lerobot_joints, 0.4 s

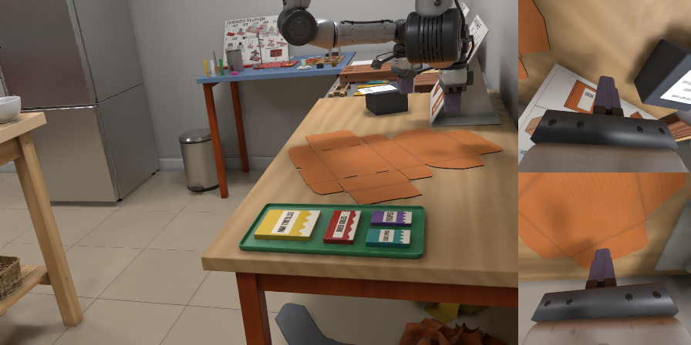R joints -8 7 -43 97 0 -86 75, 250 -41 98, 0 0 -100, 53 85 0, 0. L joints -13 10 -12 100 7 -84 2, 299 220 97, 1 0 -100, 21 98 0, 0. Torso joints 640. Base. Camera -660 -1096 469, 30 89 -35, 92 -36 -12
{"right_j1.pos": -7.5, "right_j2.pos": 7.5, "right_j3.pos": -42.7, "right_j4.pos": 96.6, "right_j5.pos": 0.2, "right_j6.pos": -86.0, "right_j7.pos": 75.0, "right_grip.pos": 0, "left_j1.pos": -13.3, "left_j2.pos": 10.1, "left_j3.pos": -12.5, "left_j4.pos": 99.9, "left_j5.pos": 6.7, "left_j6.pos": -84.4, "left_j7.pos": 1.9, "left_grip.pos": 0, "t1.pos": 640.0, "forward.pos": 0.0, "left.pos": 0.0, "turn_left.pos": 0.0}

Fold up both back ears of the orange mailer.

{"right_j1.pos": -16.2, "right_j2.pos": 16.8, "right_j3.pos": -43.6, "right_j4.pos": 102.5, "right_j5.pos": 0.4, "right_j6.pos": -79.4, "right_j7.pos": 71.8, "right_grip.pos": 0, "left_j1.pos": -21.3, "left_j2.pos": 9.7, "left_j3.pos": -14.5, "left_j4.pos": 101.8, "left_j5.pos": 3.4, "left_j6.pos": -78.5, "left_j7.pos": 3.6, "left_grip.pos": 0, "t1.pos": 640.0, "forward.pos": 0.1, "left.pos": 0.1, "turn_left.pos": 0.0}
